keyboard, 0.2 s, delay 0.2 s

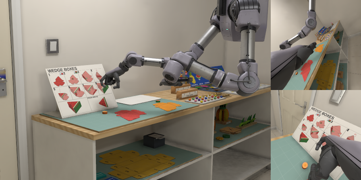R -149 343 2061, -15 96 -24, -93 -5 37, 28, tips 16 17 108, 24 77 110, 5 44 74, -11 39 66, -27 38 59. L 183 329 1726, 1 94 34, -4 34 -94, 28, tips 56 -104 74, 30 -140 101, 5 -153 102, -20 -144 98, -44 -120 88. Base. Camera 1297, 0 17 99, 100 0 0

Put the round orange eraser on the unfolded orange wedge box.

R> f19 L> f19
